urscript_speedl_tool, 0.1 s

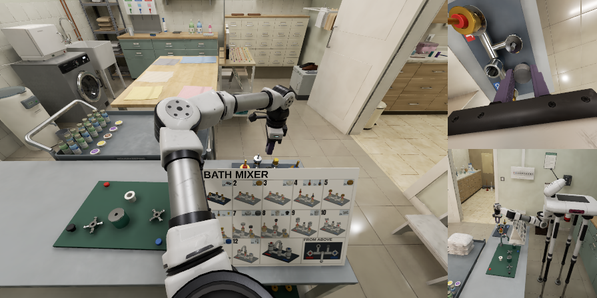R 186 470 535, 0 100 1, 10 -1 100, 29. Base. Camera 1462, 0 66 75, 100 0 0

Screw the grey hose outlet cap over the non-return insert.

speedl(in_tool([-0.069, -0.002, 0.100, 0.00, 0.00, 0.00]), a=5)
rq_move(207)
set_base([0.000, 0.000, 0.00])
